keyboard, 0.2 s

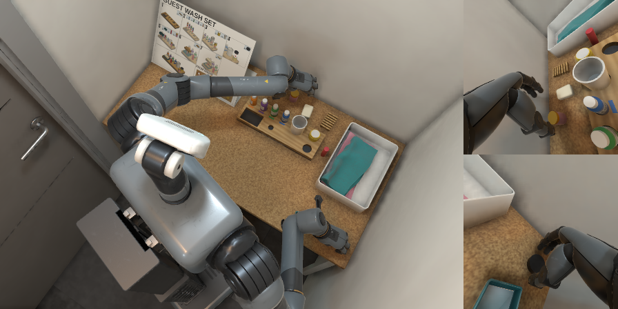R 353 1379 213, -1 100 0, 93 0 -37, 56, tips 16 10 124, 27 83 125, 6 83 125, -16 83 121. L 258 1287 758, 1 97 24, -100 -1 5, 73, tips 16 -2 124, 28 -91 124, 6 -91 125, -17 -91 121. Base. Camera 1408, 0 93 36, 100 0 0

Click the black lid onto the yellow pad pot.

R> f6 L> a2 f12 w14 i1 e6
